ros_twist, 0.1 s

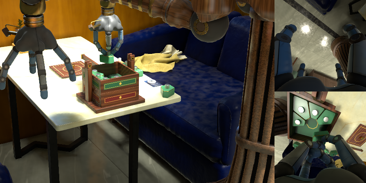R 683 -58 229, 3 -8 -100, 58 -81 8, 0, tips 0 11 161, 19 0 178, 0 -24 113, -18 0 178. L 490 644 357, 0 0 -100, 77 -64 -1, 195, tips 0 110 179, 110 0 179, 0 -110 179, -110 0 179. Base. Camera -434 1657 895, 45 -80 -39, -87 -49 2

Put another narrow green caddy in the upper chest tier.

right_twist: {linear: {x: 0.033, y: 0.012, z: -0.041}, angular: {x: 0.00, y: 0.00, z: 0.00}}
right_gripper: {position: 0.000}
right_thumb: {thumb_x: 0.000, thumb_y: 0.000, thumb_z: 0.000}
right_index: {index_x: 0.000, index_y: 0.000, index_z: 0.000}
right_middle: {middle_x: 0.000, middle_y: 0.000, middle_z: 0.000}
right_ring: {ring_x: 0.000, ring_y: 0.000, ring_z: 0.000}
left_twist: {linear: {x: 0.000, y: 0.000, z: 0.000}, angular: {x: 0.00, y: 0.00, z: 0.00}}
left_gripper: {position: 0.195}
left_thumb: {thumb_x: 0.000, thumb_y: 0.000, thumb_z: 0.000}
left_index: {index_x: 0.000, index_y: 0.000, index_z: 0.000}
left_middle: {middle_x: 0.000, middle_y: 0.000, middle_z: 0.000}
left_ring: {ring_x: 0.000, ring_y: 0.000, ring_z: 0.000}
cmd_vel: {linear: {x: 0.000, y: 0.000}, angular: {z: 0.00}}
